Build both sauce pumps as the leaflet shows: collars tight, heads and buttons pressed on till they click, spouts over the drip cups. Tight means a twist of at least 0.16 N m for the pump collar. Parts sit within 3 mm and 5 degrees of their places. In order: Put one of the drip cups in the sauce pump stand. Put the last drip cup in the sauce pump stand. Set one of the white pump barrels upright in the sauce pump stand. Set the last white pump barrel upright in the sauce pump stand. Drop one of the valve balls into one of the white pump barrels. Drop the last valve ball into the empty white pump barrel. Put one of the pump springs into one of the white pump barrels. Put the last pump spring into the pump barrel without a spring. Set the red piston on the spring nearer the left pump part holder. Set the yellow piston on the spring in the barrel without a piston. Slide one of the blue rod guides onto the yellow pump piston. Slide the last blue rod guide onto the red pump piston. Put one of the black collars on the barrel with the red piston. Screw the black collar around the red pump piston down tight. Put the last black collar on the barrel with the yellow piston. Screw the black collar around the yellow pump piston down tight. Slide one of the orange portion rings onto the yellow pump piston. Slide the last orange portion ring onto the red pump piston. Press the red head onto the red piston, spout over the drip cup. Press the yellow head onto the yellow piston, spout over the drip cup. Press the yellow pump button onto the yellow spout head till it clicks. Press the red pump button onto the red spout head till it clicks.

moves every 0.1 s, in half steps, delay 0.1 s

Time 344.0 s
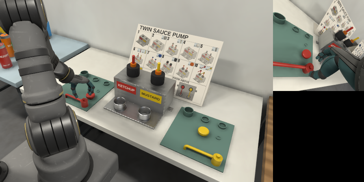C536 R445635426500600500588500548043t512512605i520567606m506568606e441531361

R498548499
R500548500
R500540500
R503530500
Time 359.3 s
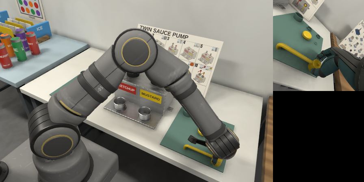C536 R571646355500600501570500571025t513521604i520558605m505559605e500546351

Ri499493499m500495499
Rt501510498
Rt501511498
hold
Rt501512497
R500498500
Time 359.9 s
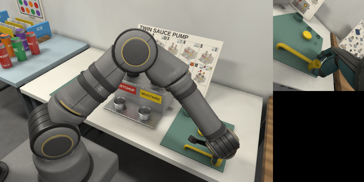C536 R571646355500600501570500571026t513520605i520558606m505559605e500546351

R499480504500494500500m500495498
R494458510500486500500i499493498
R484438531500474500500t501512497
R471430552500464500500e460466510
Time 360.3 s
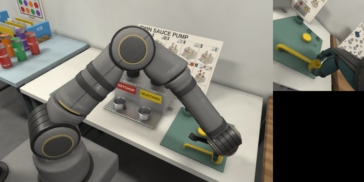C536 R571641356500600501567499574025t513520604i520558606m505558605e499545350

R461430569500456500500t501513497
R454434577499452502500t501514496i499492498m500495498
R452438580499452502500
R452440580499452502500
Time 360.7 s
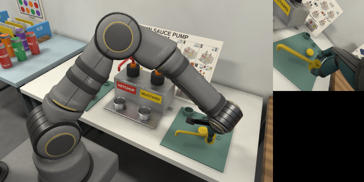C536 R564629367500600500545500589025t513520604i520558605m505558605e492539352

R452440583500452500500
R452442583502452501500
R452444586502452501500
R451446584502452501500
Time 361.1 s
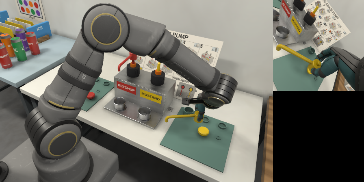C536 R555618381500600500518500598025t513520604i520558605m505558605e485535352

R452446586500452500500
R451446584500452500500
R452446586500452500500
R449446586502452501500
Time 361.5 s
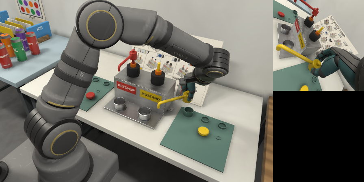C536 R547608396500600500489500599025t513520604i520558605m505558605e482534354

R449448586502452501500
R449450586499452502500
R449450586500452500500
R451450587500452500500
